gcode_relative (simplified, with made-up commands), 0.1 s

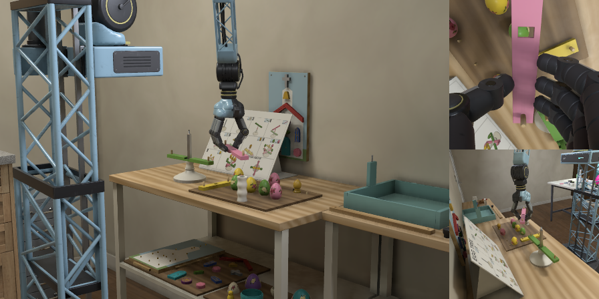R 663 238 175, 1 0 -100, -93 37 -1, 25, tips 0 -25 175, 30 23 178, 0 23 178, -30 24 178. Camera -668 -1558 527, 58 80 -16, 81 -59 -1

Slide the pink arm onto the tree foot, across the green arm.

G91 G1 X4.6 Y14.2 Z8.2 A0.2 B-0.2 C-4.2 S9.8
